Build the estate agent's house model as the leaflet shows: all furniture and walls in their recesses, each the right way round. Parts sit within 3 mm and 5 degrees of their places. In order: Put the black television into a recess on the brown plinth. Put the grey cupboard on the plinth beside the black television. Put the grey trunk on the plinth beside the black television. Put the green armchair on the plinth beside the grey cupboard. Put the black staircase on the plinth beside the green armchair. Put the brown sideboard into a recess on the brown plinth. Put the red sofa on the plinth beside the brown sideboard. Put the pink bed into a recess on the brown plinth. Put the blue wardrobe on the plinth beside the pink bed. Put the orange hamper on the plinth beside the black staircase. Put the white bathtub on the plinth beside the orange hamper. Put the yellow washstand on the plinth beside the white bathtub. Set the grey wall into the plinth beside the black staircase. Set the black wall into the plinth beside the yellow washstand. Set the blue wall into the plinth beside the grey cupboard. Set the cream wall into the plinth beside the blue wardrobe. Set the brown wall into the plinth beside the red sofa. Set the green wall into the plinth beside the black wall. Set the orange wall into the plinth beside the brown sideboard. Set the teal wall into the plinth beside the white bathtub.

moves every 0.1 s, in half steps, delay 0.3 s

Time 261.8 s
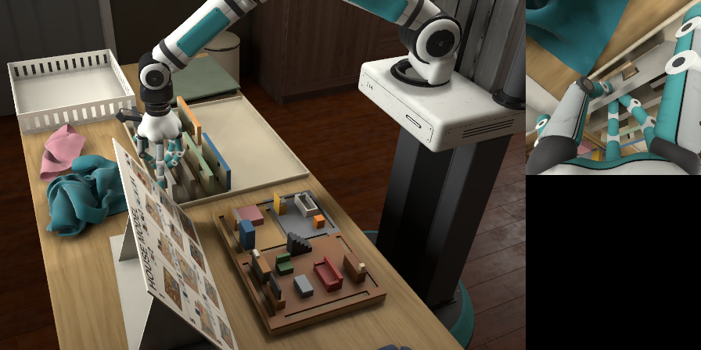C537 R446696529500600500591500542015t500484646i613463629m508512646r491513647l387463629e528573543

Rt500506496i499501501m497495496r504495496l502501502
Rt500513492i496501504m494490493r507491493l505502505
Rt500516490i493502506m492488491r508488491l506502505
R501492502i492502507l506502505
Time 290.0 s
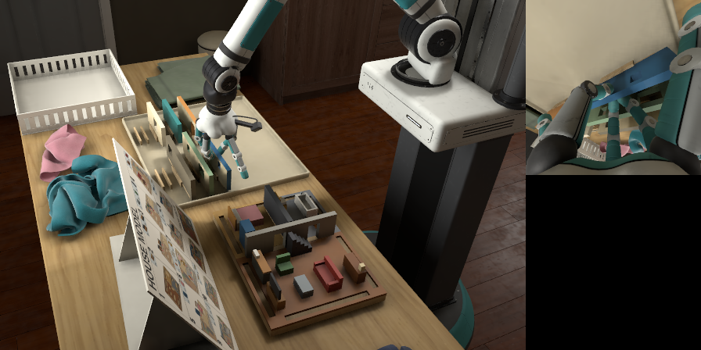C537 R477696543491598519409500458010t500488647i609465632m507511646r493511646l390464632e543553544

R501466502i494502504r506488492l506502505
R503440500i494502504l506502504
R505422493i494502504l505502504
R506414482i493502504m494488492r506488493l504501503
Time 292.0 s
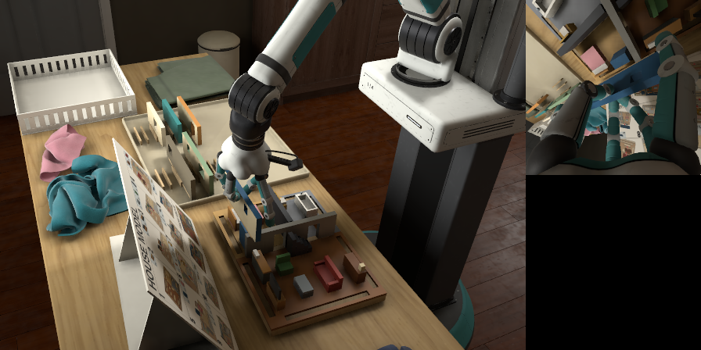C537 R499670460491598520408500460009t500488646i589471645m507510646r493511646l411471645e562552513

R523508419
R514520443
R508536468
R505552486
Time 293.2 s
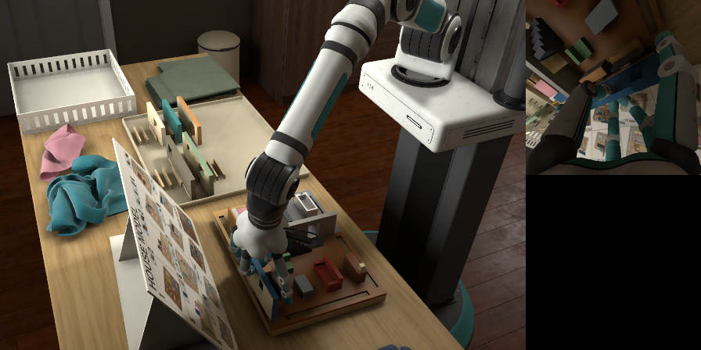C537 R505688436491598520408500461009t500488646i589471645m507510646r493511646l411471645e560571494

R504500505498502497500
R508502507498504494500
R508502507499504496500
R507502505499502496500
hold
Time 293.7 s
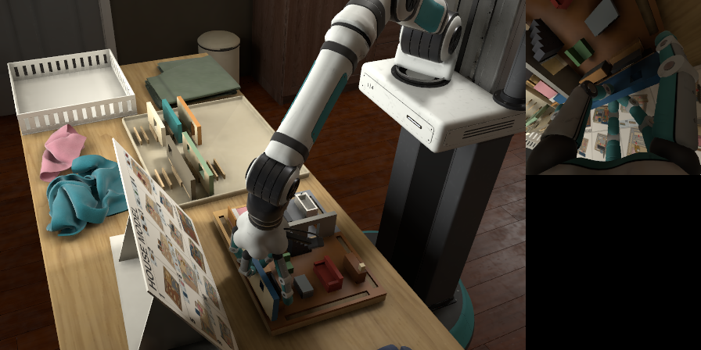C537 R505689437493598519407501462009t500488646i589471645m507510646r493511646l411471645e560571495

hold
Rm496486492r504487493
hold
hold
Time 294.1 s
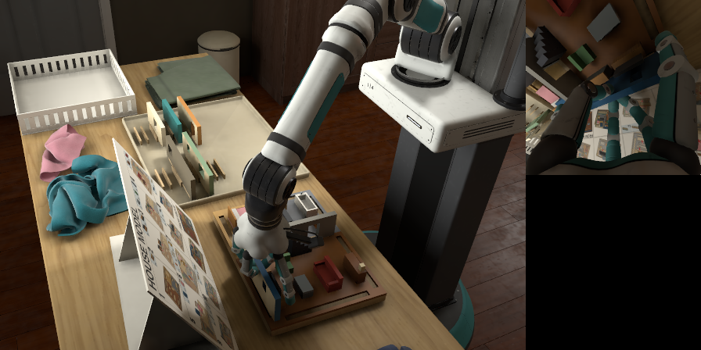C537 R506690437496598519407503463009t500488646i589471645m507510646r493511646l411471645e559572495

R502498503
R502500503
hold
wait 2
R500496503
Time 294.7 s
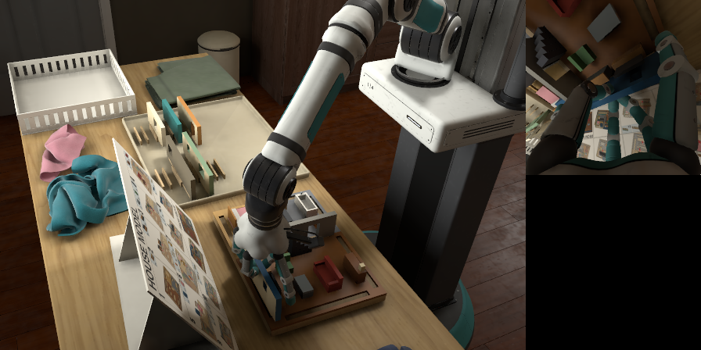C537 R507690437496598519407503463009t500488646i589471645m508510646r493510646l411471645e559572495

R500496503501502502500
R498496504
R500496503501500502500
R500496503
hold
Rm496486492r503487493
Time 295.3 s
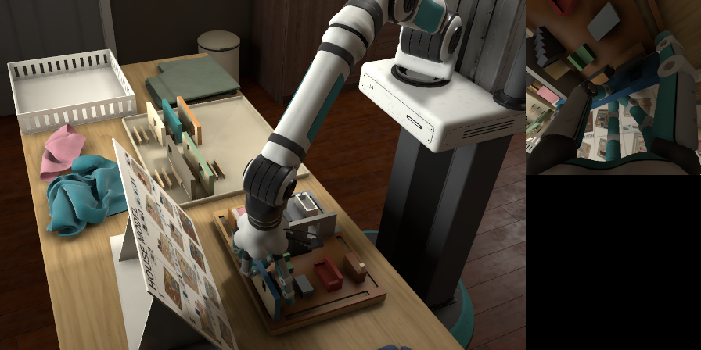C537 R506690437495598520407503464009t500488646i589471645m508510646r493510646l411471645e559572495

hold
hold
R501500502
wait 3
R501496507494500499500
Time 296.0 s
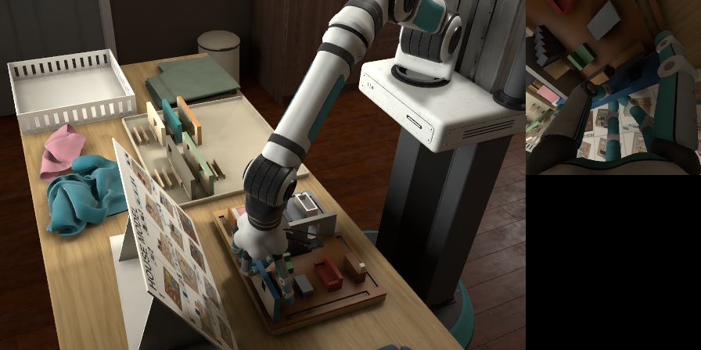C537 R506690437495598520407503464009t500488647i589471645m507510646r493510646l411471645e559572494

R500496510490500497500
hold
R500500503497500500500
R501504502
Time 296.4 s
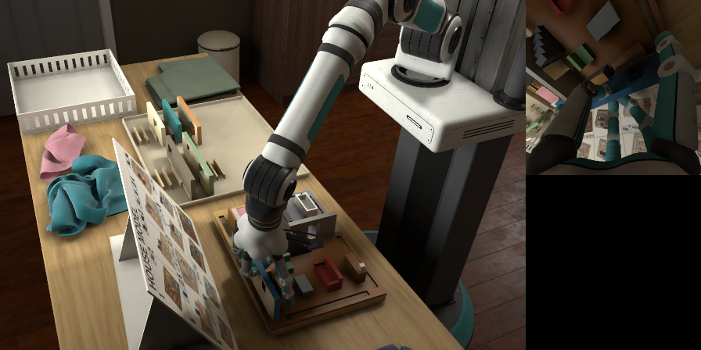C537 R506690438495598517407502464009t500488647i589471645m507510646r493510646l411471645e559570496

R502504503
R501502504
R501500504503500500500
R501502502504500502500
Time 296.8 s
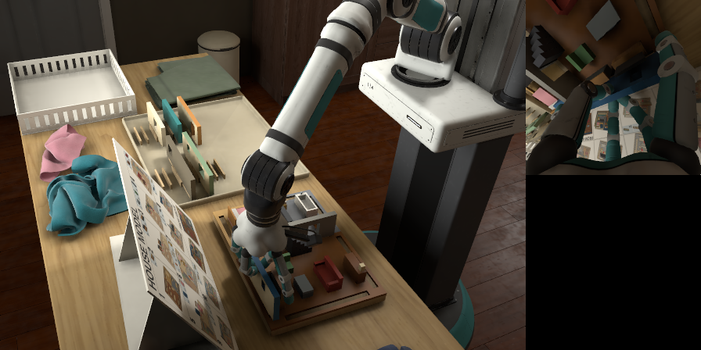C537 R506691438496599515407502464009t500488647i589471645m507510646r493510646l411471645e559570496

R502502499505500503500
R502502499504500502500
R502502499504500502500t500517489m497486492r502487493
R503502500
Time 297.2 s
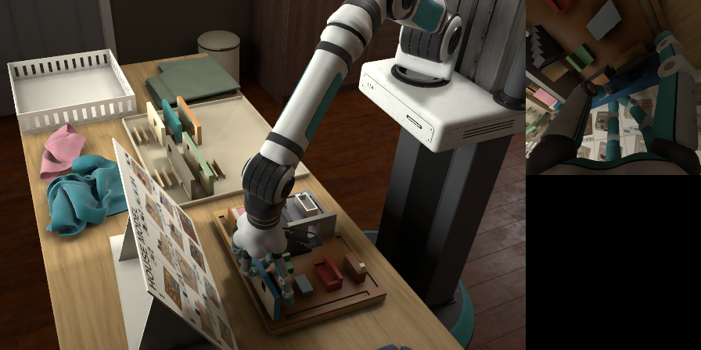C537 R506692438495598517407502464009t500488647i589471645m508510646r493510646l411471645e559572495

hold
hold
Rt500509495m499493496r501494497
R500502503t500501500m500500501r500500501
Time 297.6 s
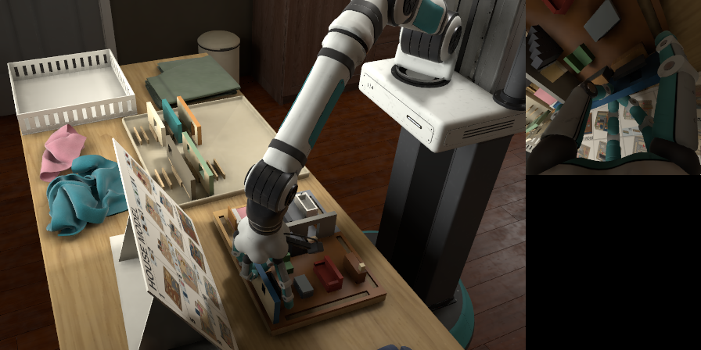C537 R506692438494598520407502464009t500488647i589471645m507510646r493510646l411471645e559573494

Rt500499500m500501500r500501500
R502500503m501500500r499500500
R502496503t500499499m501500499r499500499
R501492502m501501499r499501499
R500492503t500495499i502500499m504504499r496504499l498500499
R500490503t500494499i512496493m504505500r496505500l488496493
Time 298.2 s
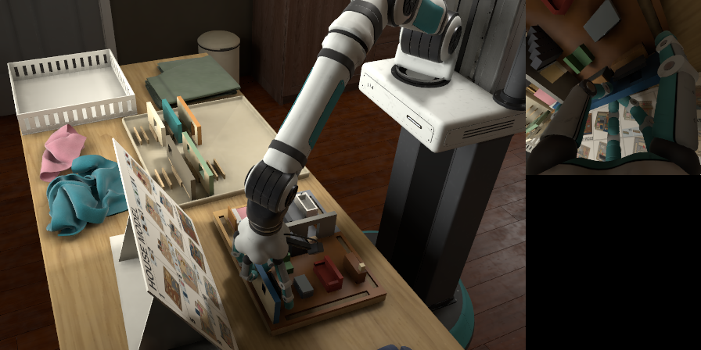C537 R506692438494598520407502464013t500485647i589471645m508511646r492512646l411471645e559573494

R500486503t500495500i516495491m503504501r497504501l485495491
R501476504t500499500i515495490r499502501l485495490
R495454514499506498500i512496491l488496491
R489432529499516498500i505499496l491497492
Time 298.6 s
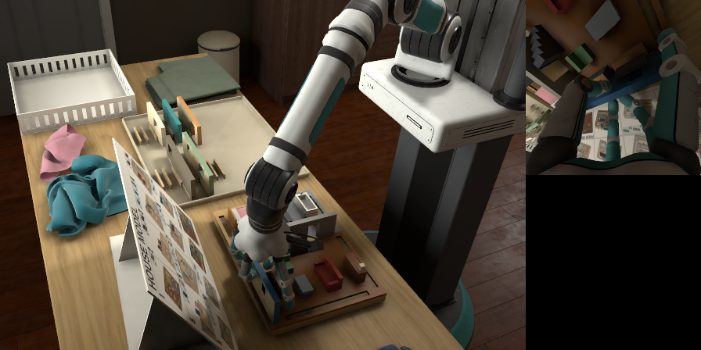C537 R506691438494598520407502464023t500480646i599468640m512515646r489516646l402468640e559572494

R477420551497528500500i504499496l493498495
R466422573497540500500i504499496
R456442593497554500500
R450466605497562500500i502499498
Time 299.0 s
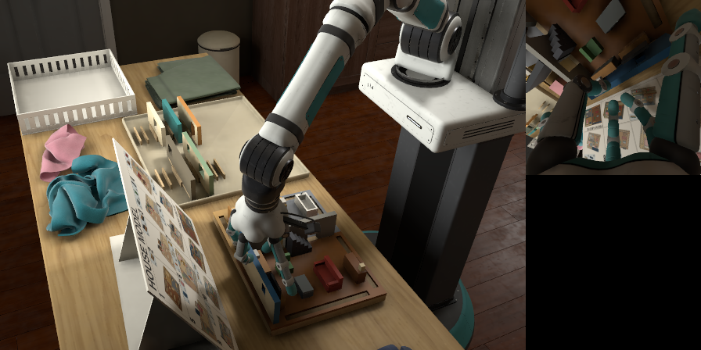C537 R503678443497598519403502475024t500480646i609465633m512516646r488516646l389464631e560564501

R448484612497564500500
R446494613496564501500
R446498613497564502500
R446498613497564502500
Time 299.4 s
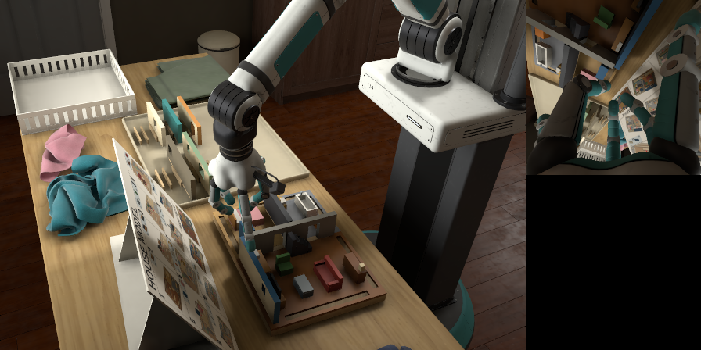C537 R493669465505599516402502519024t500480646i608465634m512516646r488516646l388464629e556556514

R448498612497564502500
R448500612497564502500
R446498613498564504500
R446498613498564504500
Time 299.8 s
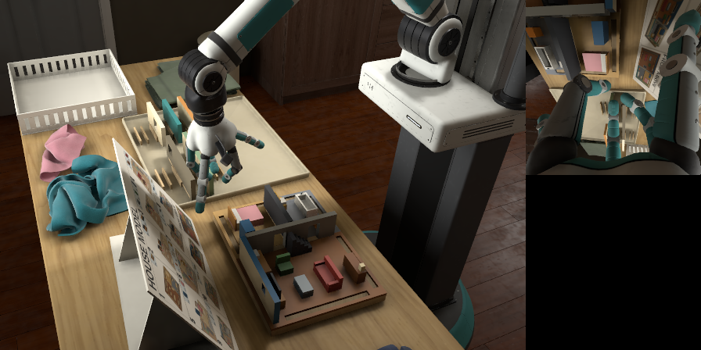C537 R481669489510599509423502564024t500480646i607465634m512516646r488516646l388464629e550553526

R448498612499564506500
R448498612501564504500
R448498612501564504500
R448500612501564504500
